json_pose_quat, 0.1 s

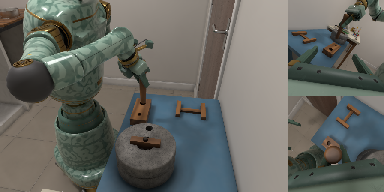R 428 -179 190, 27 36 -90, 79 -62 -1, 25. L 338 25 129, 41 -90 -15, -89 -43 17, 110. Camera 575 -841 599, -17 80 -57, 98 20 -2
{"right": {"position": [0.428, -0.179, 0.190], "rotation": [0.103, -0.875, -0.426, -0.204], "gripper": 0.025}, "left": {"position": [0.338, 0.025, 0.129], "rotation": [0.399, 0.670, -0.355, 0.516], "gripper": 0.110}}

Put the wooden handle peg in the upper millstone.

{"right": {"position": [0.442, -0.229, 0.203], "rotation": [0.082, -0.908, -0.353, -0.211], "gripper": 0.000}, "left": {"position": [0.339, 0.026, 0.129]}}
